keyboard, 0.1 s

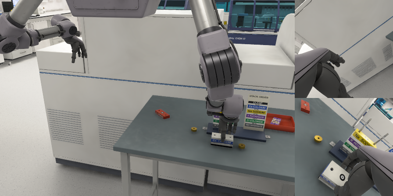R 322 584 982, 0 100 0, 24 0 97, 40, tips 15 19 124, 23 74 125, 5 74 125, -13 73 122, -33 72 110. L -372 339 1390, 0 100 0, -27 0 -96, 96, tips 15 12 123, 26 -105 124, 5 -106 125, -16 -106 122, -40 -102 103. Base. Camera 628, 0 38 92, 100 1 0

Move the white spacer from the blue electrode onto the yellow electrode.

R> r1 x17 thumb 1 11 -10 index 0 -7 -4 middle 0 -5 -1 ring 1 -3 0
